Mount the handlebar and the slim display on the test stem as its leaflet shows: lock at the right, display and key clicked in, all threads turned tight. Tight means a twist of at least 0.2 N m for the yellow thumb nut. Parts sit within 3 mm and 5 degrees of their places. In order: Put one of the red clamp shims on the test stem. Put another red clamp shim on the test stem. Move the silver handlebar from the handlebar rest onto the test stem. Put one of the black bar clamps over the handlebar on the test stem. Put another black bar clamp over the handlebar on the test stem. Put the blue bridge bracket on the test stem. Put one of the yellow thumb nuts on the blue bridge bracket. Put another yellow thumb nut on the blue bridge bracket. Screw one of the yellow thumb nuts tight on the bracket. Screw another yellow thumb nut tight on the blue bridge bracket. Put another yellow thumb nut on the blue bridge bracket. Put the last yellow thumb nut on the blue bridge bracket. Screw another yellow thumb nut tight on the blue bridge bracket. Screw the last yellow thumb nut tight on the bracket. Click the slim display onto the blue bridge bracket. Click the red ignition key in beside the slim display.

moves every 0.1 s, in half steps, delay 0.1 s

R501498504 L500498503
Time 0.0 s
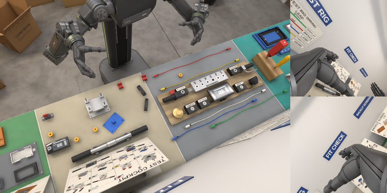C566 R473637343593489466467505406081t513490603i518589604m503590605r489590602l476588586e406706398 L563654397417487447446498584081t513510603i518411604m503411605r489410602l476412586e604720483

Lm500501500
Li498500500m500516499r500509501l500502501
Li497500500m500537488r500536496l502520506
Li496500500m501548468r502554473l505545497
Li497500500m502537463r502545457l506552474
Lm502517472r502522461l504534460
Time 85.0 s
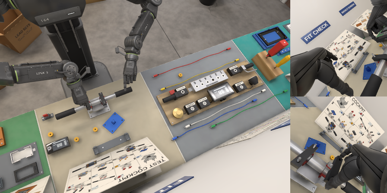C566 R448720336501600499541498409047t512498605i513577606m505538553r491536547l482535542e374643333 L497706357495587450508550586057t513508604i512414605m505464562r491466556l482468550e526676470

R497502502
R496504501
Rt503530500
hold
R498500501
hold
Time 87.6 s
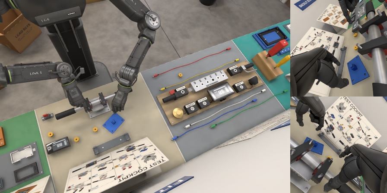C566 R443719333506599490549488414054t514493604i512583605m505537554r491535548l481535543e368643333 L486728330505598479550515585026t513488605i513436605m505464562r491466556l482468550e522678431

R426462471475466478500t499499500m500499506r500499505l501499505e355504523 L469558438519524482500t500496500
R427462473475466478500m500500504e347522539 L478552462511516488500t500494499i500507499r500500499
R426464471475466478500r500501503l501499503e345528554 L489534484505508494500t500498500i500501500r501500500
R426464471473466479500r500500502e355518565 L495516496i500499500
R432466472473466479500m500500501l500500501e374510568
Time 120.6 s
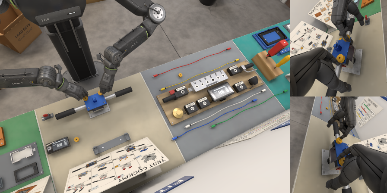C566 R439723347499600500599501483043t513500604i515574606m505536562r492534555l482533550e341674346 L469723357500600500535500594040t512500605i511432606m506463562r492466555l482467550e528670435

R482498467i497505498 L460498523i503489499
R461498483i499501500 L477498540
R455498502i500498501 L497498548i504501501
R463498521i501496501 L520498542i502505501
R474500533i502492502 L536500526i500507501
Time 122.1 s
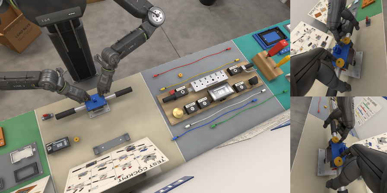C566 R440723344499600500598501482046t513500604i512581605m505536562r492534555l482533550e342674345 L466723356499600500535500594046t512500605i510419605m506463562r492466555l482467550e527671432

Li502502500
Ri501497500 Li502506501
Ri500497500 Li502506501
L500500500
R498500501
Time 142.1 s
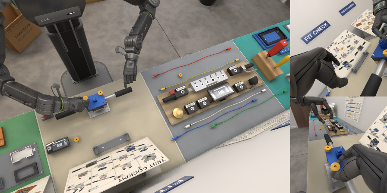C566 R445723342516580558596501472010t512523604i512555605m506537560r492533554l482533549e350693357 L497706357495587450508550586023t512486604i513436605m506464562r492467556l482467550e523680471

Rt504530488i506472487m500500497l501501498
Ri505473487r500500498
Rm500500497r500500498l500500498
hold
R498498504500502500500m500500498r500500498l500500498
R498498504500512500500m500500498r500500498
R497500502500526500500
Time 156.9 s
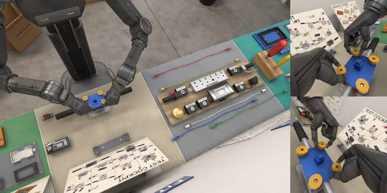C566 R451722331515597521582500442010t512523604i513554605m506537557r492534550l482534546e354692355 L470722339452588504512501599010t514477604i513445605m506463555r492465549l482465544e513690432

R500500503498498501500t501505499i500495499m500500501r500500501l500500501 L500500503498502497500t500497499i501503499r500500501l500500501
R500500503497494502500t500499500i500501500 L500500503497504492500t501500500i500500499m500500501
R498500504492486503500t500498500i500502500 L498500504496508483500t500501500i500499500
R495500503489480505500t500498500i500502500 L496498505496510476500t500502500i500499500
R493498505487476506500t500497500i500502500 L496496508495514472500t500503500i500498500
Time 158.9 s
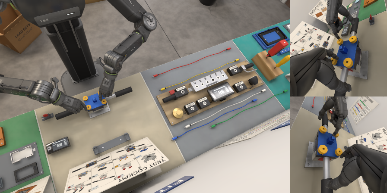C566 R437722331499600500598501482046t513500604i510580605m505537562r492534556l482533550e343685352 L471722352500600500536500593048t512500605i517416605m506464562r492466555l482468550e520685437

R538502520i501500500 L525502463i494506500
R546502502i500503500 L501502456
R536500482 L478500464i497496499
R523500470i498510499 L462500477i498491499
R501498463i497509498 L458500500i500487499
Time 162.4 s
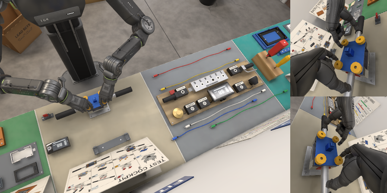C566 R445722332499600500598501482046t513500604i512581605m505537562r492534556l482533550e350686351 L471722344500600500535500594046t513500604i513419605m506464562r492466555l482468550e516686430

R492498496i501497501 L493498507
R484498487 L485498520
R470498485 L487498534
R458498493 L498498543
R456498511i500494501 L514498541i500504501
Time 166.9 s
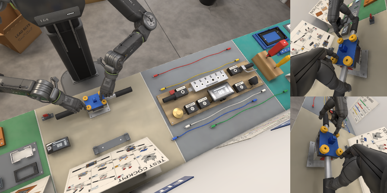C566 R437722332499600500598501481045t512500604i510578605m505537562r492534556l482533550e342685353 L472723352500600500536500593049t513500604i520413604m506464562r492466555l482468550e520685437

R544502514i500501500 L519500457i490510502
R546502492i499503500 L505502455i487509501
R538502474 L493504461i485506500
R526502467i499507499 L491506472i484502499e486504473
R517502471i497508498 Li485503499
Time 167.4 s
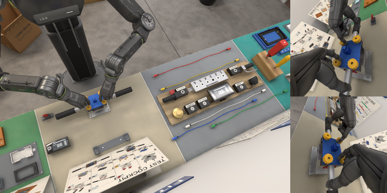C566 R443722336499600500599501483042t512500604i515573606m505537562r492534556l482533550e349687352 L471722347499600500538500593044t513500605i521424606m506464562r492466555l482468550e518685432

Ri497505498 L501502494i491506499
Ri497501499 Li496505500
Ri499499500 Li497503499
Ri500497501 Li497502499
Li498502499
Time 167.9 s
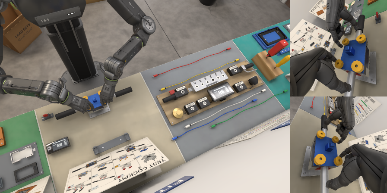C566 R445723332499600500598501483046t513500604i512581604m505537562r492534556l482533550e351687351 L471723344500600500535500594044t513500604i510423605m506464562r492466555l482468550e517685430

hold
R497500500 L495498506i499503500
R486498490 L488496518
R473498485 L485496530i500502501
R462498490 L493496542i501504501
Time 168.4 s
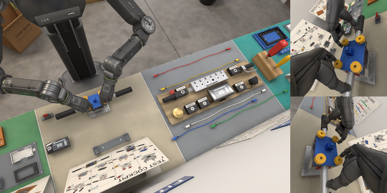C566 R445723331499600500598501482046t513500604i513580605m505537562r492534556l482533550e350686351 L471723345500600500535500594045t513500604i510421604m506464562r492466555l482468550e517685431

R456498504 L505498545
R462498522i500493501 L524498537i502511502
R476498539i501492501 L538498523i500514502
R500498542i502493501 L542500500i498514502
R524500534i502498501 L536500478
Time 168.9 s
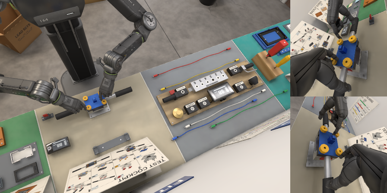C566 R437723332499600500598501482045t512500604i511578605m505537562r492534556l482533550e343685353 L471722352500600500536500593045t512500605i515421605m506464562r492466555l482468550e520684437

R539502514i500501500e533506492 L515502463i499499500
R540500499i500503500 L493500459i500494499
R533500482i499509499 L473498468i500492499
R522500468i498512499 L461500483i501487499
R500500461i498511498 L456500504i502485499
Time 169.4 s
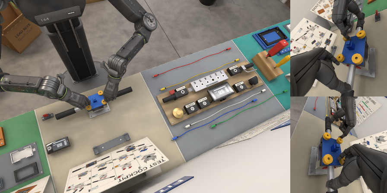C566 R444723335498600500599502483042t512500604i514572606m505537562r492534556l482533550e348686352 L475723346500600500534500594039t512500605i511432606m506464562r492466555l482468550e519684433

R474498467i498506499 L458498524i504490499
R456496486i500499500 L478496542i504497500
R456496506i500496501 L505496545i501502500
R466498524i501493501 L525498536i500504501
R481498535i502491502 L537500518i498507501
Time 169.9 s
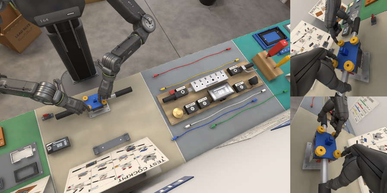C566 R440723329499600500598501482049t513500604i511586604m505537562r492534556l482533550e345685351 L469723350500600500535500594048t513500604i514415604m506464562r492466555l482468550e518685434

R499498540i504491502 L538500498i497509501
R522500538 L534500479i494509501
R539500521i502499500 L524502464i491509501
R547502504i500502500 L510504454i488506500
R534504493 L495504457i487499499
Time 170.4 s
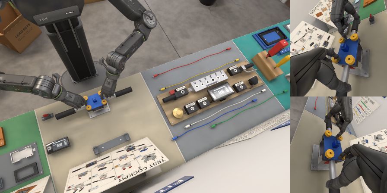C566 R439722336499600500598501482044t513500604i513575606m505537562r492534556l482533550e345686353 L473722350499600500538500593042t512500605i522427606m506464562r492466555l482468550e520684436

Ri499503500 L472504473i492487499
L460502499i495480499
L456502521i495475498
L465502537i495470497
L482502537i496466496
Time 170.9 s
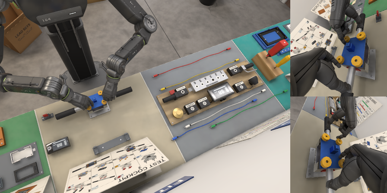C566 R445723336498600500598502483045t512500604i513579606m505537562r492534556l482533550e349687352 L473722347500600500533500594034t512500605i512443605m506464562r492466555l482468550e518685433

L513502525i497466494
Ri500499500 L533502509i499472493
Ri499497500 L539500490i499477493
Ri499497500 L533498470
Ri499497500 L517498454i492484493
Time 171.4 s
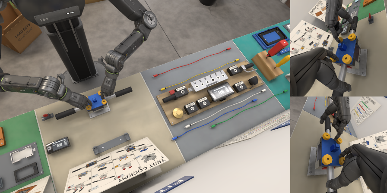C566 R443723336499600500598501482046t512500604i513580605m505537562r492534556l482533550e348687352 L473723353499600500536500593046t512500604i517418606m506464562r492466555l482468550e520684438

L499500447i489482492
L477500453i491477491
Ri500501500 L459500473i496474492
L458498503i501500501
L470496531i503514506
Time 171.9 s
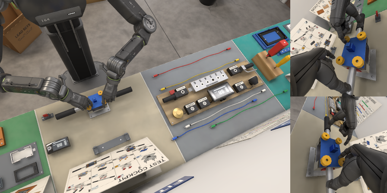C566 R444723335499600501598501483045t513500604i514578605m505537562r492534556l482533550e349687352 L473723344499600501535499594053t512500605i508404599m506464562r492466555l482468550e517685431

Ri498499500 L491498543i504517506
L510500542i503512504
Ri498497500 L525500532i501508502e523484530
R498498501 L534500518i499510502
L539500497i498512502
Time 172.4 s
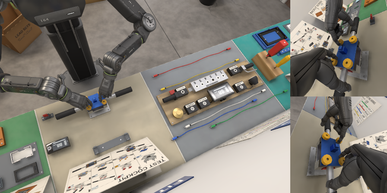C566 R444723335499600500598501483046t513500604i513580605m505537562r492534556l482533550e348687352 L470723351500600500535500594049t513500605i515413604m506464562r492466555l482468550e519685436

Ri498496500 L536500478i495512501
Ri499495501 L523500462i492513501
L514502456i488511500
Ri499494501 L512504465i485507500
Li485501499
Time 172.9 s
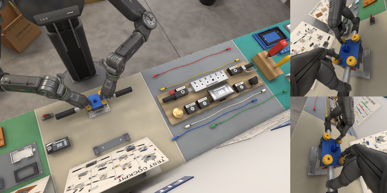C566 R443722336499600500598501483046t513500604i512581605m505537562r492534556l482533550e349687352 L472722349499600500538500592041t513500604i523428606m506464562r492466555l482468550e520683434

Ri499494500 L522506482i484496499
Li482493498
Li480491497
R505500497t500504500i500494500 L521506488t500496500i486497498
R507496503t500510500i500490500 L512502499t500491500i489502498
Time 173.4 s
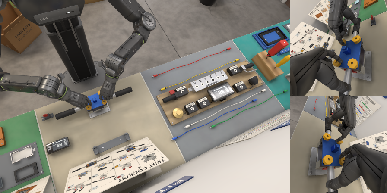C566 R443722336499600500598501483045t513500604i512579605m505537562r492534556l482533550e349687352 L471722347498600500539501592039t512500605i523433607m506464562r492466555l482468550e519684433

R510490508t500512500i500486500 L501500512t500488500i490499499
R509484506t500508500i500497500 L493496525t500489500i491501499
R510482500504500499500t500508500i500491500m500500499r500500499l501500499 L489492527t500496500i493503500
R511486495517500496500t501518497i502482497m501500497r500500498l501500498 L491484518t500497500i495503500
R511492492530500494500t502528493i503470492r500500497 L493480507498492501500t500498500i498504500
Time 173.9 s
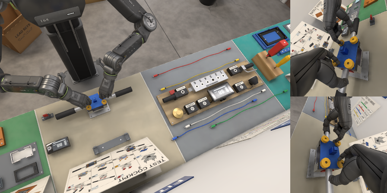C566 R445720336499600502598501482026t512513604i513567605m505537562r492534555l482532550e349686351 L470722351500600500536500593027t513487605i513433606m506464562r492466555l482468550e519684435

R510498486539500493500t500498500i499502500m501500500r500500499 L497484495496482508500t500494499i500506499
R511500480540500491500m500500502r500500502l500500501 L499492491495468513500t500501500i500502500
R512500482540500491500r500500502 L500498490493460517500t500501500
R512500482540500491500i500506501 L501502492492456520500t500502500
R513500484541500493500l500500501 L501500492492456520500
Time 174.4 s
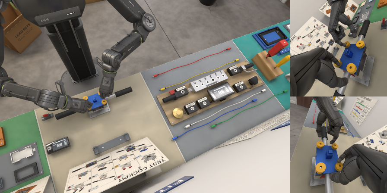C566 R448720333504595530599501483022t513516604i512564605m506537562r492534555l482533549e353686350 L469719349492600496517505598024t513486604i512436606m506464562r492466555l482468550e518687436

R512502482541500493500 L501500492492456520500
R512502482541500493500 L501500492491456518500
R510502483536500492500e538494491 L500500493491456518500
R506500491524500493500e526492492 L500500493491456518500
R503500498 L500502493491456518500
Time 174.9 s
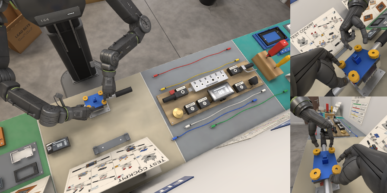C566 R451720330508582557599501484024t512514604i513564605m505537562r492534555l482532550e362686349 L469720347480597485483511598024t513486604i512436606m506464562r492466555l482468550e513693440

L500500493491456518500
L498502494491456518500
L497500492491456518500
L496502491491456518500t505498501
L495502489491456518500t508497501e456530499
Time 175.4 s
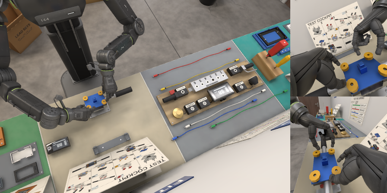C566 R451720330509580559599500484024t512514604i513564605m505537562r492534555l482532550e363686349 L470720345473592471450512586025t506488604i512436606m506464562r492466555l482468550e504701443

L493502490492456520500t511497501
L493502490492456520500t509499501
L497500492491456518500t501500500
L500500493491456518500t498501500
R500498503 L500500493491456518500
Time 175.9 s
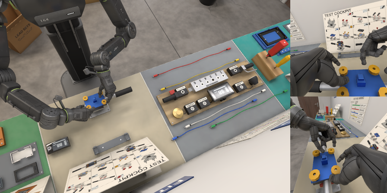C566 R451720330510580559599500484024t512514604i513564605m505537562r492534555l482532550e363686349 L469720342472586457424507564022t515485605i512436606m506464562r492466555l482468550e494707443

L498502494491456518500t498501500
L498502494494460516500e433520491
L498500497495472511500
hold
hold
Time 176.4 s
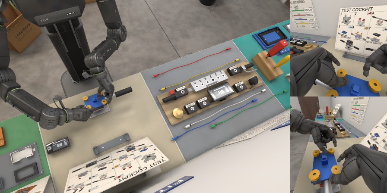C566 R451720330510580559599500484024t512514604i513564605m505537562r492534555l482532550e363686349 L469720340475580445409500541023t513486605i512436606m506464562r492466555l482468550e481712442

hold
R501506502t500501500 L500506500t500498500i500503500
R500512500t500505500i500496500 L500512500t500494500i500507500
R498516501 L498516501
R498516501t500505500i500496500 L498514501t499495500i500508500
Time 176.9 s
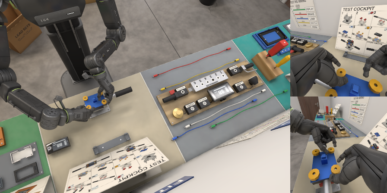C566 R451721330509580560599500484021t512516604i513562605m505537562r492534555l482532550e363686349 L469721339476580445408500540018t513483605i512440606m506464562r492466555l482468550e480712442

R500510503t500504500i500496500 L500510503t499495500i500507500
Rt500503500i500496500 Lt500495500i501507500
Rt500503500i500496500 Lt500495499i500502499
Rt500503500i500496500 Lt501489497i502513496m500500499r500500499
Rt500501500i500496500 Lt502479492i504524490m500500497r500500497l500500498
Rt500505499i500495499 Lt503471488i506532485
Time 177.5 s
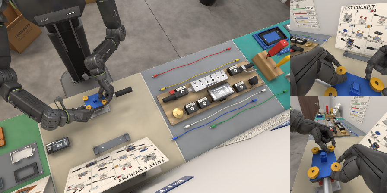C566 R451723330510580559599500484013t513521604i513557605m505537562r492534555l482532550e363687349 L469723339476580445408500540010t513478605i513445606m506464562r492466555l482468550e479712443

Rt501516496i502484495m500500498r499500498l500501498 Li506531485m500500497l501500498
Rt503526490i504475489m500500497l500500498 Lm500500497r500500498l501499498
Rt504528489i505474488r500500497l501500498 Lr500500498
Rt504528488i505473487m500500497l501500498 Lm500500497r500500498l500500498
Rr500500498
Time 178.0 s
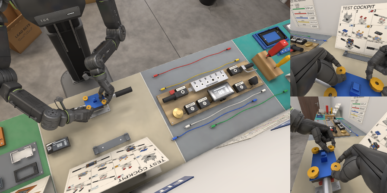C566 R451723330509580560599500484009t512524604i513554605m506537559r492534553l482533548e363687349 L469723339476580445408500540009t512477604i513447606m506463557r492466551l483467546e479712443

R500500500498502501500i505473488m500500497r500500498l500500498 L500500503500502500500m500500497r499500498l500500498
R498500501498516501500r500500498l500500498 L501500502500516500500
R497500502500530500500 L503500500500530500500
R498498504500542500500m500500498r500500498l500500498 L504498499500542500500m500499499r500499498l500499499
R498500504500546500500 L503498498500546500500
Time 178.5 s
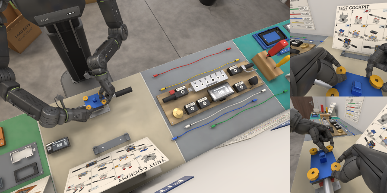C566 R451723330515580558596501473009t511524604i514555605m506537556r492533550l482533545e361687350 L469723339470580448413500550009t513477604i513447606m506463554r491466549l482467544e482712444

R496500505500546500500 L503498498500546500500
R495500503500546500500t506528489m500501498r500501498l500501499 L503498498500546500500
R496500505499546498500 L503498498501546502500e571464497
R496500505499548498500 L502498499500548503500
R496500505499548498500 L502498499500548503500
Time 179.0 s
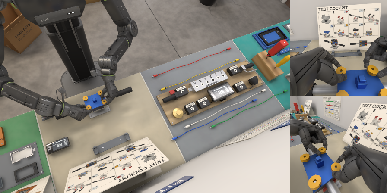C566 R450723330533581549582501442010t510524604i514554605m506538553r492534548l482534543e350690354 L470723339455580461435500576010t515477605i513447605m506462553r492465548l482466544e496706445

R496500505499548498500t509528489r499501499l500501499 L502498499498546501500
R498500504499546498500 L502498499500546500500
R498500504499544498500e492526530 L502498499500544500500t500471488m500500499r500499499l500499499
R499500506500532497500 L502496499500532500500t499473490i505527488
Lt499471488i506529486
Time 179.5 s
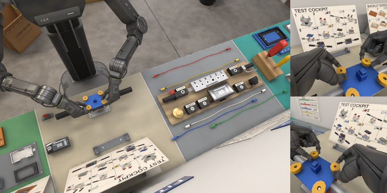C566 R450723330548581535558501419009t510524604i514554605m506538553r491535547l482535542e345694360 L470723339444580479464500593010t515477605i513448605m506462553r492464547l482465543e509697442

hold
R503500505500502500500 Lt499470487
Rt511527489r500501500
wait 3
L501496504
R506500505
hold
Rt512528489 Lt498470487
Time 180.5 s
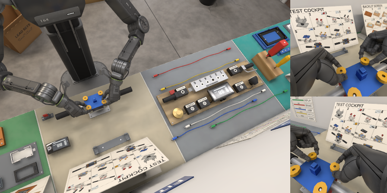C566 R450723330550580533554501416009t510524604i514554605m506538553r491536547l482535542e345696362 L470723339443580481468500595010t515478605i513448605m506462552r492464547l482465543e511696441

hold
hold
R502500506500516500500 L501496502501516502500
R500500507498530501500 L501498502501532502500
R501500509498542501500 L502498499500544500500
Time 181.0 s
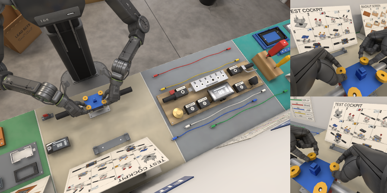C566 R449723330551580531550501414009t511525604i514553605m506538553r491536547l482535542e345696363 L469723339442580484472500596010t514477605i513448605m506462552r492464547l482465543e511695441

R501500509500544500500 L502496499500546500500
R503500508500532500500t512527488 L502496499500546500500t498471487i506529485
R505500507500518500500 L503496500498544501500
L503496500498532501500
hold
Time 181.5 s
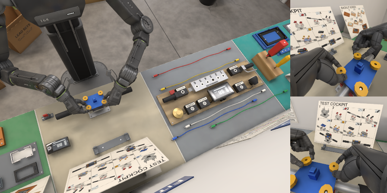C566 R449723330557580518530501405008t510525604i514554605m506538553r491536547l482535542e347702370 L469723338440580503505500600010t515477605i513448605m506462552r492464547l482465543e515689434

hold
Rt514527488
hold
L502496503500504500500t496471487
L501498502500518500500
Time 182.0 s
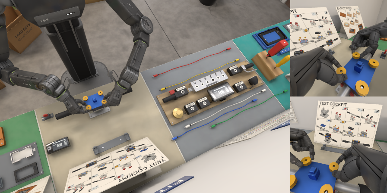C566 R449723330557580518529501404008t510525604i514554605m506538553r491536547l482535542e347702370 L469723338440580505509500600010t515478605i513448605m506462552r492464547l482465543e515688433

L500498500500532500500
L500496500500542500500
L500496500500546500500
L500496500500548500500
Rt515527488i504474488 L500496500500546500500
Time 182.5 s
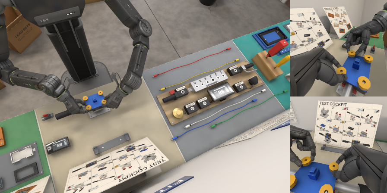C566 R449723330557581518529501404008t511525604i514554605m506538553r491536547l482535542e347702370 L469723338443580520533500595010t515478605i513448605m506462552r492464547l482465543e513687426

L504496499500532500500
hold
Ri505475489 L509496499500506500500
hold
hold
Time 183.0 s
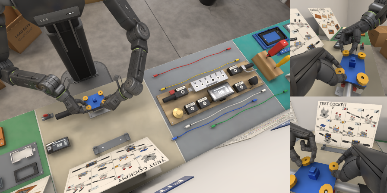C566 R449723330557580518529500404008t512525604i513554605m506538553r491536547l482535542e347703370 L468723339447580530549500587008t514477604i513450605m506463552r492464547l482465543e510686419

Rt511521492i503481492 Lt497478492i504521491
Rt504507498i501493498 Lt498492498i501507498
Rt500499500i500501500 Lt500501500i500499500
R507500503500502500500i500501500 Lt500501500i500499500
Rt501499500i500501500 Lt499501500i500499500
Rt502499500i500502500 Lt499501499i500499499
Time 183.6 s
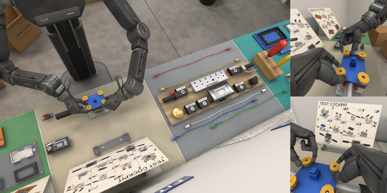C566 R449723330557580517529500404012t510522604i512556605m506538553r491536547l482535542e347703371 L469723338447580530549500587013t515480605i513446606m506463552r492464547l482465543e510685419

Rt502495500i500505500m500500501r500499501l500500501 Lt499504499i500495499m500500502r500501501l500501501
Rt502489500i500511500m500499505r500498503l500499503 Lt498508499i500490499m500501505r500502503
Rt502483500i500515500m500498506r500499505l500498505 Lt498507500i500489500m499501507r500501505l500502504
Rt501482500i500518500m500499506l500499503 Lt499503501i500494501m499501506r500501504
Rt500485500i500516500m500500505r500500502 Lm499500505
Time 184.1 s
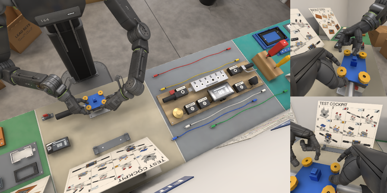C566 R450723330557580517529500404031t513509604i512569605m506536558r491534551l481533546e348703371 L470723338447580530549500587025t513487604i513435605m505464558r492466551l482467545e511685419

Ri500510500r500500502l501499502 Li500501500m500500503r500500502l501500504
Rt499490500 Lt500499500r500500502
Rt499490499l501499502 Li500501500m500500501
Rt499489499r500500502 Lr500500502
Rt499489498l500500501
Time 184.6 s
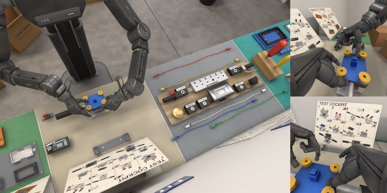C566 R450723330557580517528500404044t513503606i512582606m506537562r491534553l482532548e348703371 L469723338447580530549500587024t513486605i513436605m505464562r492466554l482467550e511685419

Rt499488497
Rt499488497r500500501 Lr500500501
R496494505t499487496l500501501 L500494503
R495478503t499486496 L502476506497498500500
R489460498500498500500t499485496 L507458510495496496500e524482513
R466460475500496503500t499484496 L518454519486488490500
